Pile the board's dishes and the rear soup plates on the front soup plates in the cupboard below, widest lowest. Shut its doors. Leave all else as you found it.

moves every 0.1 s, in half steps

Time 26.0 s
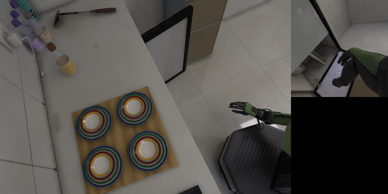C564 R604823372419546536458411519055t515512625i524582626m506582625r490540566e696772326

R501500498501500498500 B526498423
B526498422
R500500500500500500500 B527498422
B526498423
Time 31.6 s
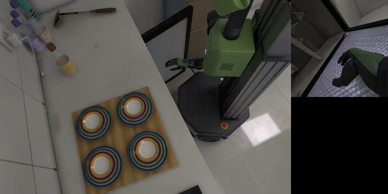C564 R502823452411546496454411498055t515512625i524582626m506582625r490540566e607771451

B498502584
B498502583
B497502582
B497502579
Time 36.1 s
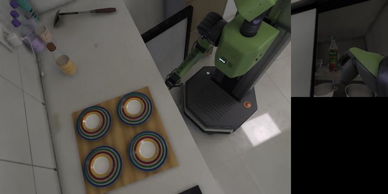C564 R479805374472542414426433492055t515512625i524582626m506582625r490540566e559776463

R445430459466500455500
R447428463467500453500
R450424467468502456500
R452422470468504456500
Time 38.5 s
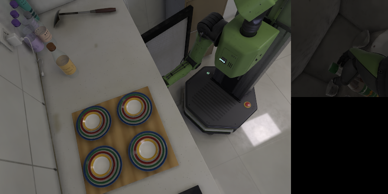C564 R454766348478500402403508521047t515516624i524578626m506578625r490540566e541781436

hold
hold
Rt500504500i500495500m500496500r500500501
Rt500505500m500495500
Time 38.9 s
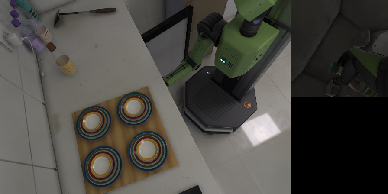C564 R454765346478500402403508522046t515516624i524577626m506577625r490540566e541781436

Ri500495500
Rt500504500i500494500m500495500
Rt500504500i500494500m500495500
Rt500504500i500494500m500495500
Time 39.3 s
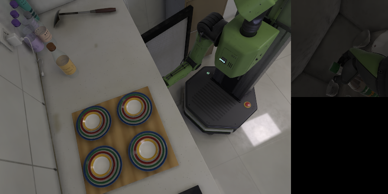C564 R454765347478500402403508522035t515521624i524570626m506572625r490540566e541781436

Rt500504500i500494500m500495500
R500500500500500500500t500505500i500494500m500495500
Rt500505500i500494500m500495500
Rt500505500i500494500m500495500
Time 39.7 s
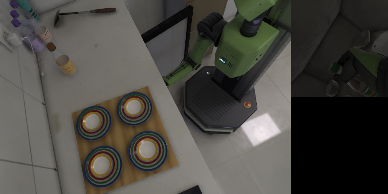C564 R454765347478500402403508522022t515527625i524562626m506565625r490540566e541781436

Rt500505500i500494500m500495500
Rt500500499i500494500m500495500
Rt500499500i500494500m500495500
Ri500498500m500495500
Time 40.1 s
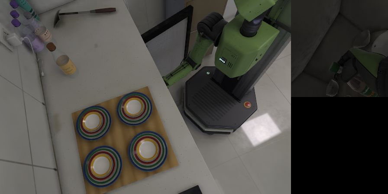C564 R454765347478500402403508522015t515528624i524557626m506560625r490540566e541781436

Rm500495500
Ri500500499m500495500
Rm500495499
Rt501508499i499495499m500498499
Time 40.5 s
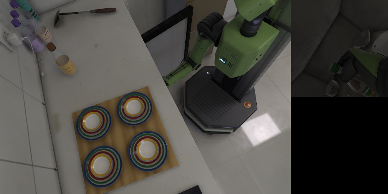C564 R454765347478500402403508522013t515526625i524555626m506554626r490540566e541781436

Rt501517496i498492498m500495497r500500498
Rt502525492i497488496m500492495r500500497
Rt502525491i497488495m499490494
Rt502521494m499492496r500500497
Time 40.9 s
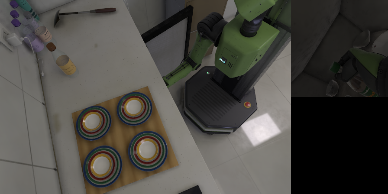C564 R454765347478500402403508522007t515531624i523553626m506552624r490541563e541781436

Rt502521493i498488495m499492496r500500497
Rt502522492i498488495m500492496
Rr500500497
Rr500501497
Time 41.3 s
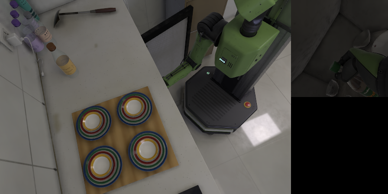C564 R454765346478500402403508522005t515532624i523552625m506551624r490541560e541781436

R499494497
R498486492
R498484476t502521493i497487495r500501498
R499486462499500502500
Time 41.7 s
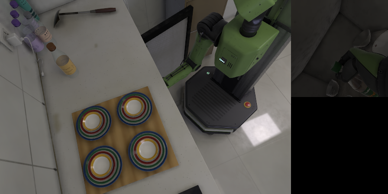C564 R453765345478500402403509522003t513533623i523552625m506550623r490542557e541781433

R498490455
R497492457t506519494m499496498r500501499
R499498465
R502502473
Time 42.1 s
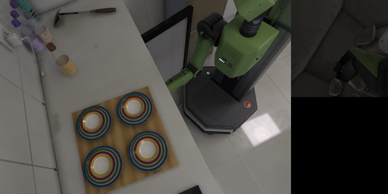C564 R453764336478500402403509522001t512534623i523551625m506549623r490543556e541781423

R502506485
R500512496t505515495i498491496m500497498
Rt502505499i499497499m500499500
Rt499500500i500501500m500501500
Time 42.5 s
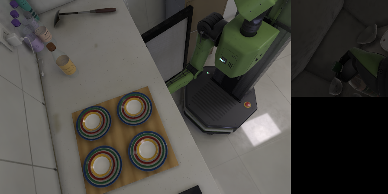C564 R453764333479500402403508521002t513533623i523552625m506549623r490544556e541781421

Rt499498500i500502500m500502500
Rt499497500i500502500m500503500
Rt499496500i500503500m500504500
Rt501487500i500517500m500517500r500500503
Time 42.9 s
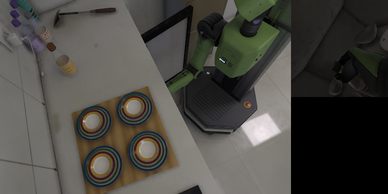C564 R453765333479500402403508521010t512529623i523555625m506554624r490544556e542781421

Rt502483501i500522500m500526500r500497507
R500502500500500500500t502488501m500528499r500497510
Rt502496501i500510500m500520499
Rt501501500
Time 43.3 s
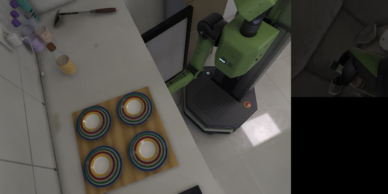C564 R453766333479500402403508521050t514515625i524576625m506583624r490540565e542781421

Rm500497501
Rm500492502
hold
hold
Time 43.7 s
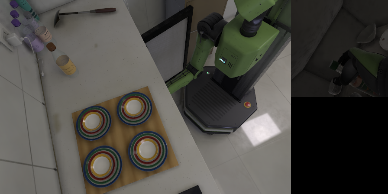C564 R453765333479500402403508521046t515517624i524577625m506579625r490541566e542781421

Rm500498500
hold
R501500503t500495500i500505500m500504500
R502500513i500506500
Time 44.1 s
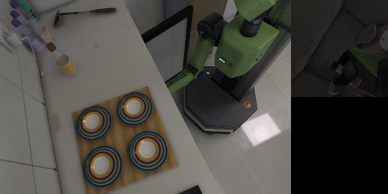C564 R453766334479500402403508521047t515516624i524578625m506578625r490541566e542781421

R505500524m500504500
R507500532i500502500
R509502537
R510502547505500503500
